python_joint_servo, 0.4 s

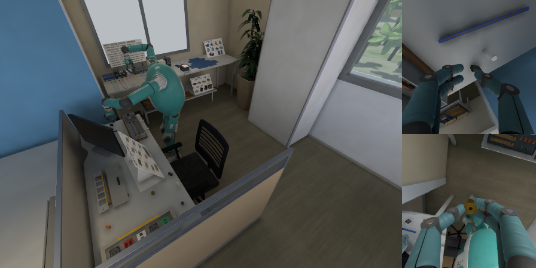R joints 103 117 -75 128 -65 96 5, 279 -397 1100, 0 -1 -100, -86 -50 1, 14, tips 0 -15 145, 12 17 146, -12 15 146. L joints 81 54 -78 90 -98 61 38, 544 149 851, 19 -20 -96, 93 -27 24, 20, tips 0 19 145, 12 -18 146, -12 -18 147. Torso joints 476. Base. Camera 72 1680 1815, -21 -72 -66, -95 30 -3
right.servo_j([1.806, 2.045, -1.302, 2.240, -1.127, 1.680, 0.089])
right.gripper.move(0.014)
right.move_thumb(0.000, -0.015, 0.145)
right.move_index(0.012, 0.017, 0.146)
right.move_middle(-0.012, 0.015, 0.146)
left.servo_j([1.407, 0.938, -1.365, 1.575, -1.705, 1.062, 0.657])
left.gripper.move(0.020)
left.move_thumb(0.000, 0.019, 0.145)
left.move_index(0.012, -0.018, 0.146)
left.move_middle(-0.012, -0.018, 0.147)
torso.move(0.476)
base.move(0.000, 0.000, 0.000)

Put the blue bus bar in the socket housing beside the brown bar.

right.gripper.move(0.000)
right.move_thumb(0.000, -0.004, 0.140)
right.move_index(0.012, 0.007, 0.143)
right.move_middle(-0.012, 0.008, 0.143)
left.servo_j([1.429, 0.918, -1.377, 1.518, -1.730, 1.108, 1.170])
left.gripper.move(0.019)
left.move_thumb(0.000, 0.018, 0.145)
left.move_middle(-0.012, -0.017, 0.147)
